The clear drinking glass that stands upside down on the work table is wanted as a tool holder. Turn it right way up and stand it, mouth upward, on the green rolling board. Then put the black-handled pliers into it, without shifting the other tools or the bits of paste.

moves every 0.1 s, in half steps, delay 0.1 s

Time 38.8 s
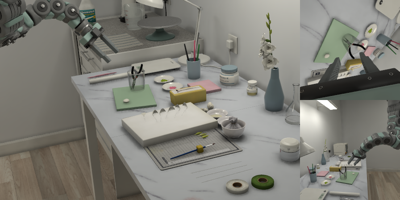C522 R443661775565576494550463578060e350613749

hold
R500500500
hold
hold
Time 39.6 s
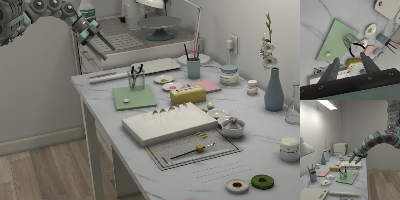C522 R442660775565576493550464579060e349613750

hold
hold
hold
hold
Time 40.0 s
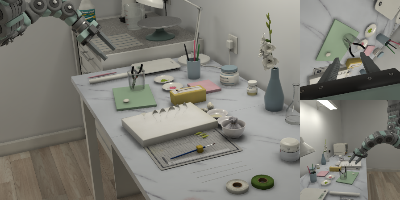C522 R442660775565576493550464579060e349613750

done
